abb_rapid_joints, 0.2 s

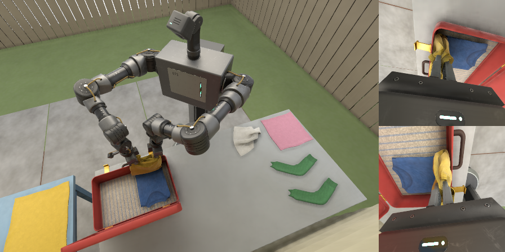R joints 98 19 -114 96 -65 8 22, 528 -144 174, -3 5 -100, -58 -82 -3, 6. L joints 96 -6 -108 101 -66 -7 151, 443 -58 175, 14 -11 -98, 71 70 2, 7. Torso joints 798. Base. Camera 776 347 1146, -50 -27 -82, -44 90 -3
T_ROB_R: MoveAbsJ [98.3,18.9,-114.2,95.8,-65.2,7.8,22.0], vmax, fine, tool0;
T_ROB_R: g_MoveTo 6.5;
T_ROB_L: MoveAbsJ [96.3,-6.2,-108.4,101.2,-66.2,-6.9,151.0], vmax, fine, tool0;
T_ROB_L: g_MoveTo 6.9;
Set_torso [798.1];
Set_base [0.0,0.0,0.0];

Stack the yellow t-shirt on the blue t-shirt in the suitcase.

T_ROB_R: MoveAbsJ [97.0,16.7,-114.4,91.8,-64.5,7.9,21.0], vmax, fine, tool0;
T_ROB_R: g_MoveTo 4.3;
T_ROB_L: MoveAbsJ [95.4,-4.8,-109.8,100.5,-65.6,-8.2,148.7], vmax, fine, tool0;
T_ROB_L: g_MoveTo 7.7;
